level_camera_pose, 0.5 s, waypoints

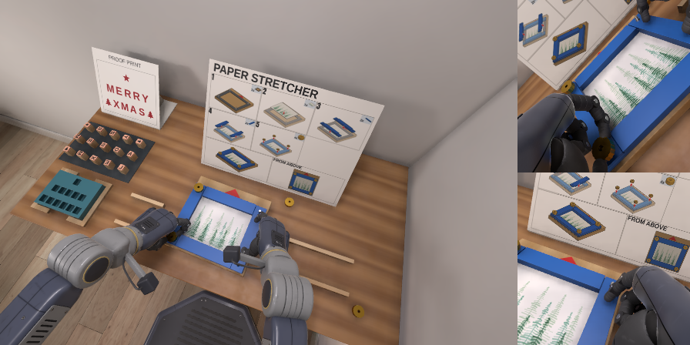R 5 623 152, -40 90 15, 35 0 94, 44, tips 17 7 123, 15 89 124, 6 43 74, -10 40 66, -22 39 59. L -195 637 148, 0 100 0, -55 0 -83, 7, tips 9 -31 107, 26 -62 108, 7 -45 70, -10 -41 62, -22 -40 56. Base. Camera 1470, 3 88 47, 100 -4 0
R501656288460590515535500594044t500500500i500500500m500500500r500500500l500500500 L451659287500600500445500417007t500500500i500500500m500500500r500500500l500500500 B500500500

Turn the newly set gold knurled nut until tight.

R501658287460591513535502594041t498502500i499497500 L451659287500600500445500417010t496502500i503497500m500500499
